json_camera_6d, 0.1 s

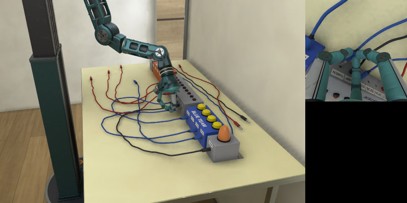R 76 29 1259, 5 89 46, -39 -40 83, 5, tips 0 -16 152, 7 4 149, -7 4 150. Base. Camera 1417, -1 -89 -45
{"arm": {"position": [0.076, 0.029, 1.259], "rotation": [-0.921, 0.221, -0.322, -0.387, -0.403, 0.829], "gripper": 0.005, "thumb": [0.000, -0.016, 0.152], "index": [0.007, 0.004, 0.149], "middle": [-0.007, 0.004, 0.150]}, "base": [0.000, 0.000, 0.000]}

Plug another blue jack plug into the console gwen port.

{"arm": {"position": [0.084, 0.027, 1.260], "rotation": [-0.921, 0.222, -0.321, -0.386, -0.403, 0.830], "gripper": 0.023, "thumb": [0.000, 0.014, 0.133], "index": [-0.016, -0.014, 0.126], "middle": [0.018, -0.014, 0.125]}, "base": [0.000, 0.000, 0.000]}
